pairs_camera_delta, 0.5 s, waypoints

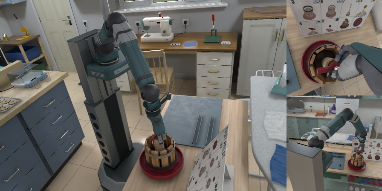R 72 169 1036, 0 39 92, 24 89 -38, 21, tips 14 38 125, 23 70 100, 6 78 104. Base. Camera 1699, -14 -84 -53

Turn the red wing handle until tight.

position x=+4 y=+7 z=+3 rotation rx=+1.8 ry=+3.4 rz=+2.6 grip=-15 thumb thumb_x=+15 thumb_y=+33 thumb_z=-16 index index_x=+0 index_y=+0 index_z=+0 middle middle_x=-1 middle_y=-6 middle_z=+2 | base forward=+0 left=+0 turn_left=+0.0
